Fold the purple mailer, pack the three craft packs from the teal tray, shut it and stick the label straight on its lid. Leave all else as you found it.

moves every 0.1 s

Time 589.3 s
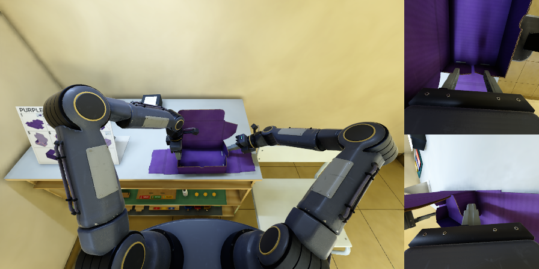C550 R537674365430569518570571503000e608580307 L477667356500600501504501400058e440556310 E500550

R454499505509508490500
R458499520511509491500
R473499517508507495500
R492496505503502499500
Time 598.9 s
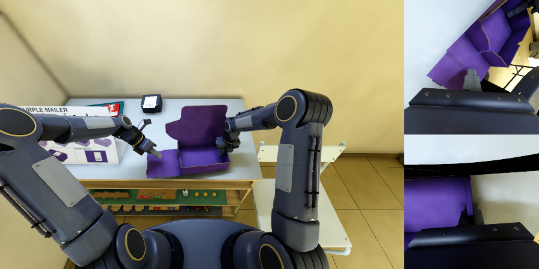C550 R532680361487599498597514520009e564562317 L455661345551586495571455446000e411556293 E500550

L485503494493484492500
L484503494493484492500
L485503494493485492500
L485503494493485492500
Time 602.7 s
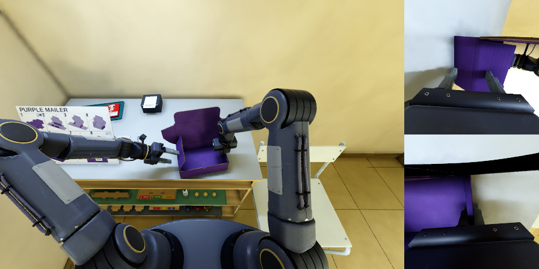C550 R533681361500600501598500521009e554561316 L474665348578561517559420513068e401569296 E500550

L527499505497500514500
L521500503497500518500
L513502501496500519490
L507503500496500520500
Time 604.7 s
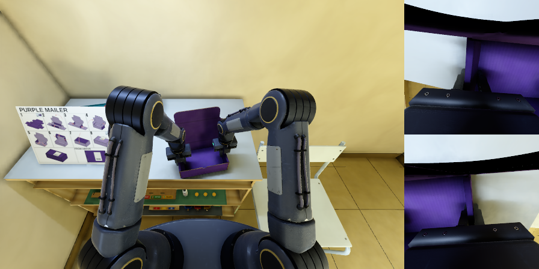C550 R533681361500600501598499521009e553561316 L478681349501600500598499521020e471555309 E500550

L493501498
hold
hold
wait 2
L500505500
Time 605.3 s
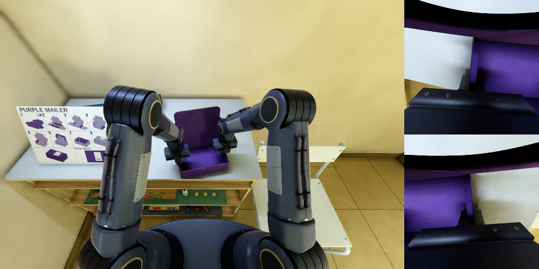C550 R533681361500600501598499521009e553561316 L476681348500600500598500521009e471555309 E500550

L500509500
L500513500
L500516500
hold
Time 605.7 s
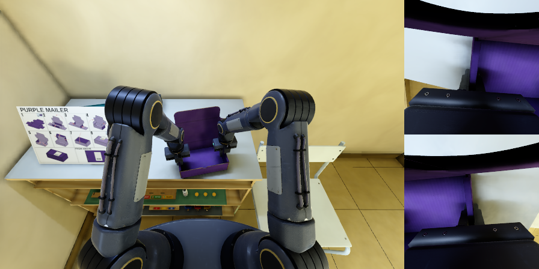C550 R532681362500600501598499521009e553561317 L476681349500600500598500521009e471556310 E500550

hold
hold
hold
L499518499
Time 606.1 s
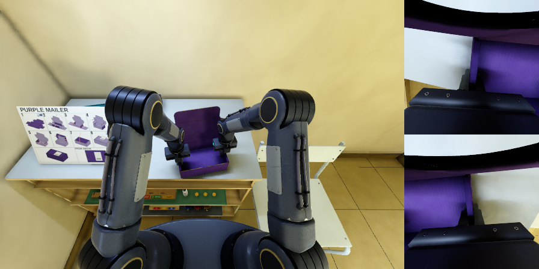C550 R532681362500600501598499521009e553561317 L476681349500600500598500521009e471556310 E500550

L499519499
hold
L500519499
hold
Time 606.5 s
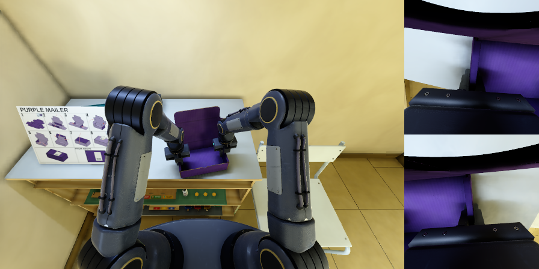C550 R532681362500600501598499521009e553561317 L476682349500600500598500521009e471556310 E500550

hold
hold
hold
hold
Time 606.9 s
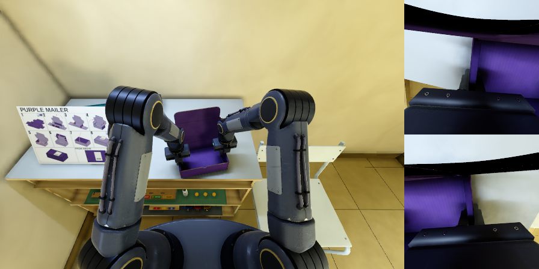C550 R532681362500600501598499521009e553561317 L476682349499600500598501521009e471556310 E500550

hold
R493494502500502500500 L493502507500502500500
R488487506500504500500 L487489515500504500500
R480487512500506500500 L479486524500506500500
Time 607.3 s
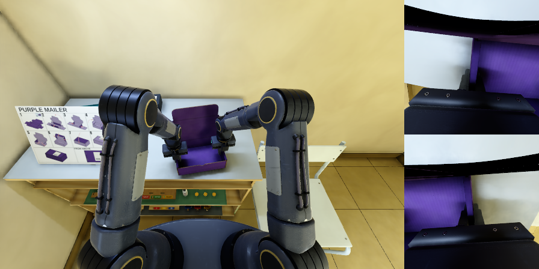C550 R530677363501600501599499517009e552560315 L473679352500600500599500517009e468555309 E500550

R476493512500507501500 L475490527500506501500
R475498513500507501500 L473497529500507500500
R475499514500507500500 L474499530500507500500
R476501514501507500500 L475500528501506500500
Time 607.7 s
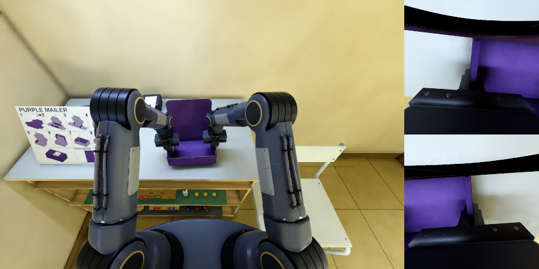C550 R519677369501600500600499506009e546564317 L462678365500600500600500506009e460559313 E500550

R477502513501506500500 L477502526501506500500
R485507508501504500500 L485506517500504500500
R494511503500502500519 L494510507500501500519
R499508500 L499508501
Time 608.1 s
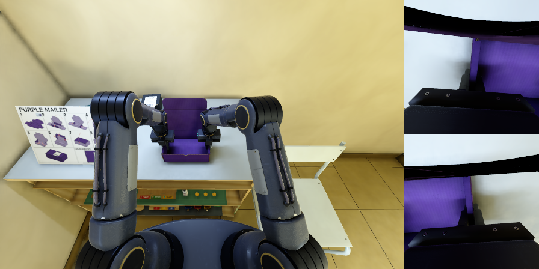C550 R514680372501600500600499500009e541568319 L457680371500600500600500501009e456564318 E500550

hold
L500500499
R501500499
hold
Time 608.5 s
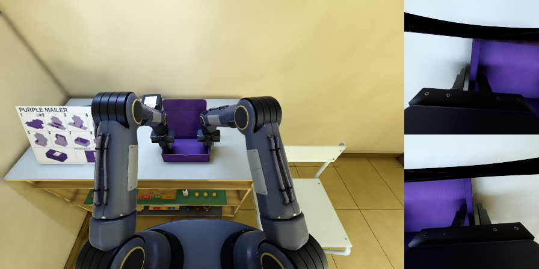C550 R514680372500600501600500500028e540569320 L456681371500600500600500501028e455564318 E500550

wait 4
L500500499
hold
hold
hold
R501480498 L500476498
R502460496 L499453496
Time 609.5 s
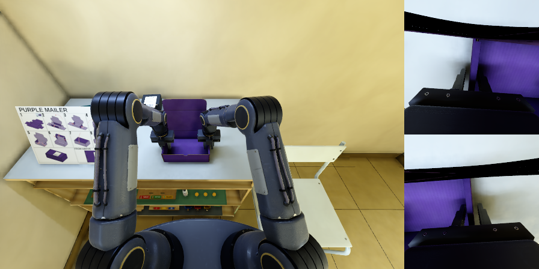C551 R514678372501600501600499500028e541567318 L456678371500600500600500501028e455562316 E500550

R504450492500500501500 L496442493501501500500
R506453489499500501508 L492445490501501500540
R512459481 L483452482503500500540
R518469471 L474461474506500500540
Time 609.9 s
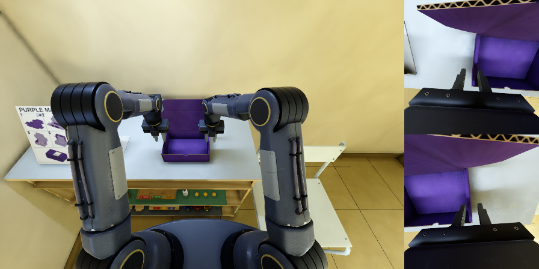C550 R517658367499600500600501501028e546555309 L452655367500600503600500501028e451548303 E500550

R523479465 L468468468507500500540
R526484461 L466470466508500500540
R527488460 L465473466508500501540
R527488460 L465473466508500501540
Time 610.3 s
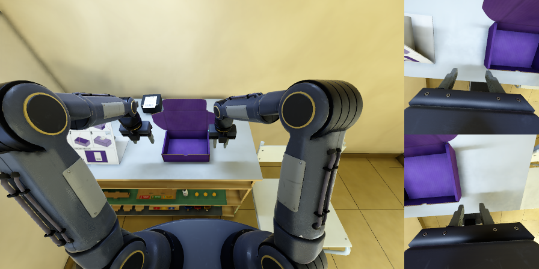C550 R526651354499600501600501500036e556543297 L440644355500599513600500501066e440537282 E500550

R526489461 L466473466508500500540
R525489463 L467474468507500500526
R516493476 L480484479504500500500
L493494492
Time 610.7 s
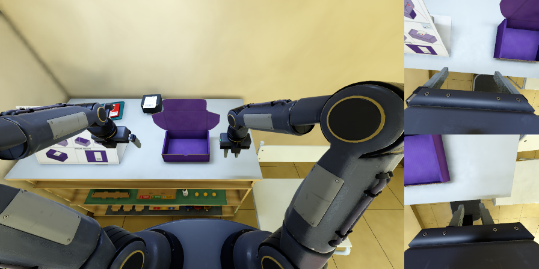C550 R537647339499600501600501501036e564537286 L426633342500597525600500500110e431534262 E500550

R501501500
hold
hold
hold
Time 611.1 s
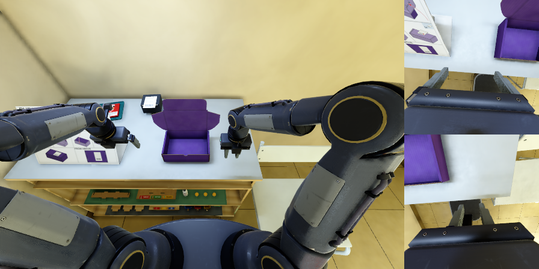C550 R537647338500600500600500500036e564537285 L425633341500597524600500501110e431534261 E500550

R500499498
L501499499
hold
R500499499
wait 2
B499501499
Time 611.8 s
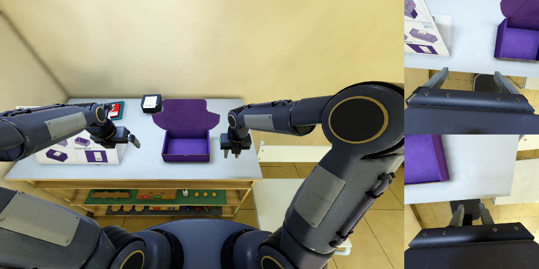C550 R537647338500600500600500500036e564537285 L426633341500597524600500501110e431534261 E500550

B497504494
B493508487
B490512479
B486517473
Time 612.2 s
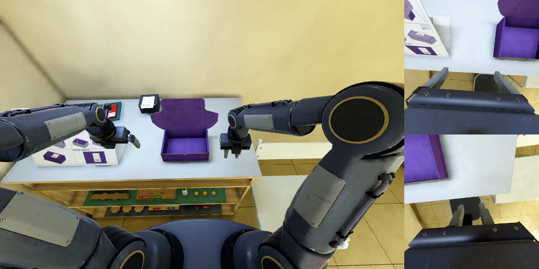C550 R537647338499600500600501500036e564537285 L425633341500597524600500501110e431534261 E500550

L500499499 B482521466
B479525459
B477529453
B473534446
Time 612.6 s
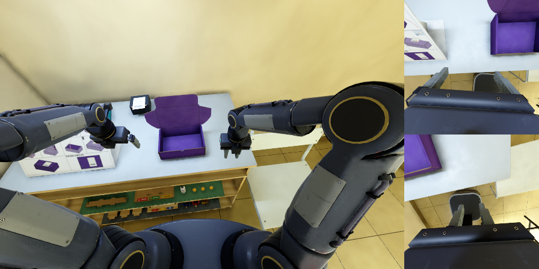C550 R536647338499600500600501500036e564537285 L425633341500597524600500501110e430534261 E500550

B471537441
B469540437
B466543431
B464546427
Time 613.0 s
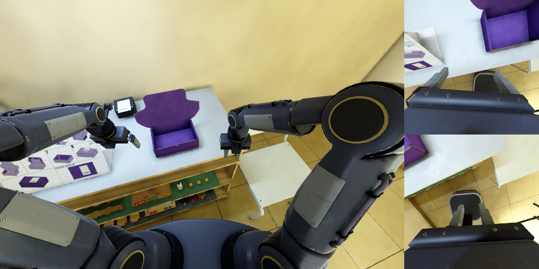C550 R536647338499600500600501500036e564537285 L425633341500597524600500501110e431534261 E500550

B462549422
B461551420
B460553416
B459555415
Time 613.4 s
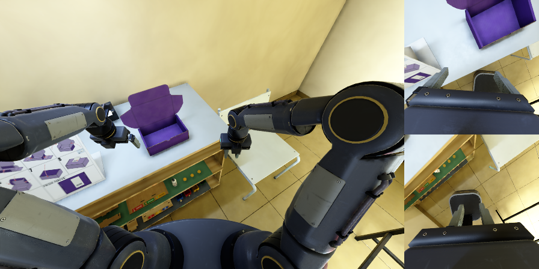C550 R536647338499600500600501500036e564537285 L425633341500597524600500501110e431534262 E500550

B458556413
B458555413
B459555413
B459555414
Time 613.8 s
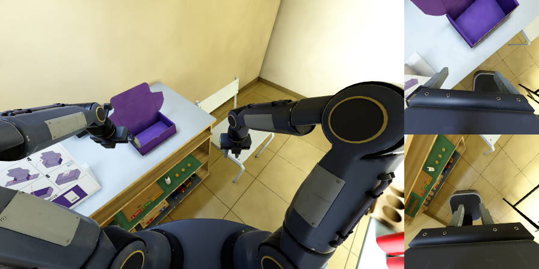C550 R537647338499600500600501500036e563537281 L426633342500597524600500501110e429534262 E500550

B459555415
B459554415
B460553417
B462551420
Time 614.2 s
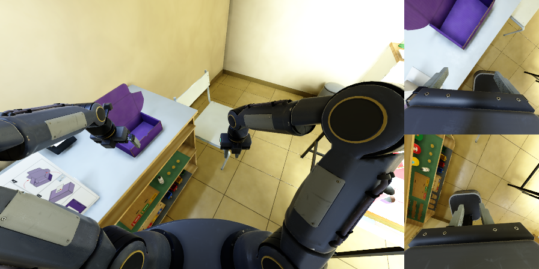C550 R536647338499600500600501500036e564537285 L425633342500597524600500501110e431534262 E500550

B464547425
B465544429
B466543431
B469540437
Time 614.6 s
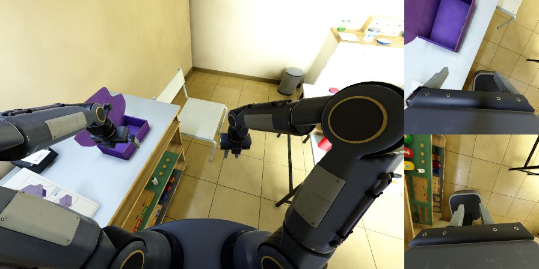C550 R537647338499600500600501500036e564537285 L425633342500597524600500501110e431534262 E500550

B472536443
B474533447
B477528454
B480524461
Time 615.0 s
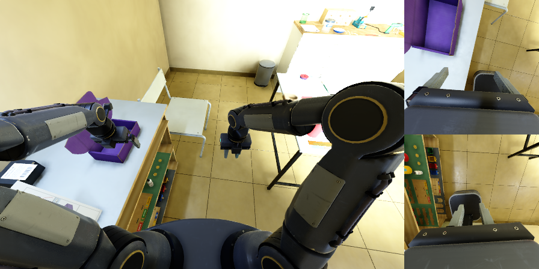C550 R537647339500600500600500500036e564537284 L426633342500597524600500501110e430534262 E500550

B483521467
B487516474
B490512481
B494507488
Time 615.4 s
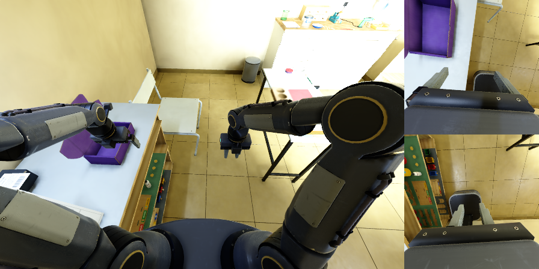C550 R537647338500600500600500500036e565537286 L426633342500597524600500501110e431534262 E500550

hold
hold
hold
B497503499
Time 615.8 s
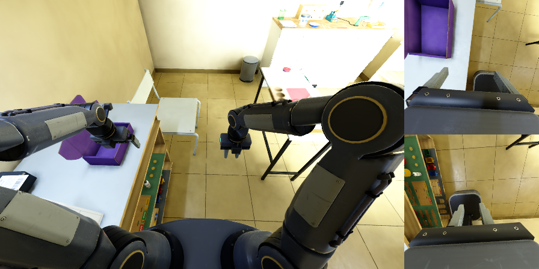C550 R537647338500600500600500500036e564537285 L425633341500597524600500501110e431534262 E500550

B488512498
B479521498
B477523498
B482517498
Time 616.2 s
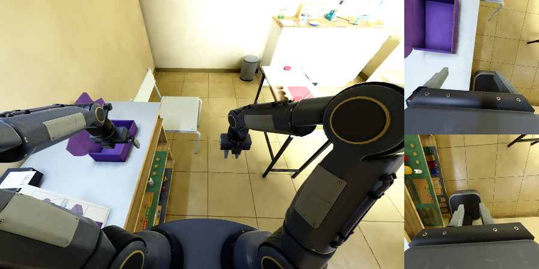C550 R537646338499600500600501500036e565537285 L426633341500597524600500501110e431534261 E500550

hold
hold
hold
hold
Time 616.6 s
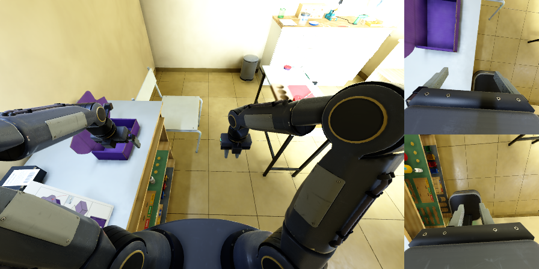C550 R537647338499600500600501500036e564537285 L426633341500597524600500501110e431534261 E500550

hold
hold
hold
hold
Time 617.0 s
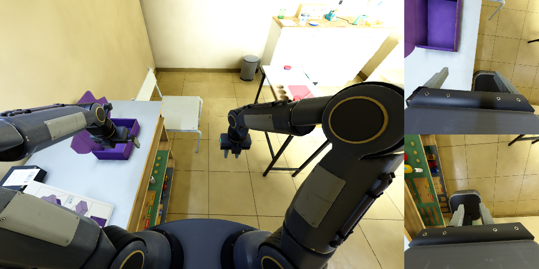C550 R537647338500600500600500500036e564537285 L426633341500597524600500501110e431534262 E500550

E504500
E522500
E551500
E585500
